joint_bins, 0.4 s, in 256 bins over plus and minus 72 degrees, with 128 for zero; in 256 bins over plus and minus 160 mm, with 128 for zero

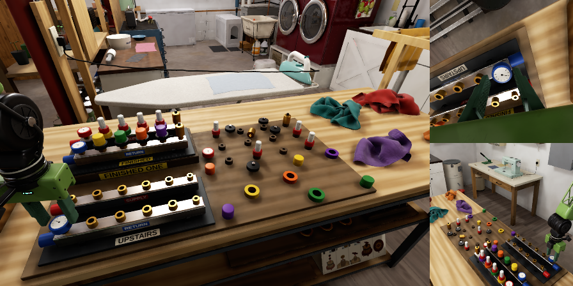R joints -14 15 138 0 26 -3, 520 117 952, 0 0 -100, -30 95 0, 47. Torso joints 552. Base. Camera 302 -268 1367, 79 17 -59, 21 -98 0

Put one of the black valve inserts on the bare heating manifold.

141 132 116 128 136 116 132 128 128 128 128
